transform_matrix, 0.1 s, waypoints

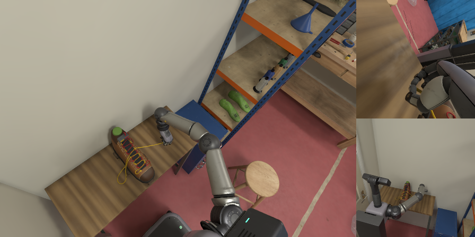R 510 -280 57, 12 20 -97, -99 -4 -13, 0, tips 15 32 90, 17 44 92, 6 37 56, -8 35 50. Base. Camera 251 88 1043, 27 -46 -84, -68 -71 17
matrix: 0.064 -0.990 0.124 0.510 -0.979 -0.038 0.199 -0.280 -0.193 -0.134 -0.972 0.057; gripper: 0.000; thumb: 0.015 0.032 0.090; index: 0.017 0.044 0.092; middle: 0.006 0.037 0.056; ring: -0.008 0.035 0.050
base: 0.000 0.000 0.000

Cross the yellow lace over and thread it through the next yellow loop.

matrix: 0.038 -0.999 0.003 0.491 -0.989 -0.037 0.141 -0.266 -0.141 -0.008 -0.990 0.021; thumb: 0.015 0.034 0.089; index: 0.017 0.040 0.089; middle: 0.006 0.037 0.057
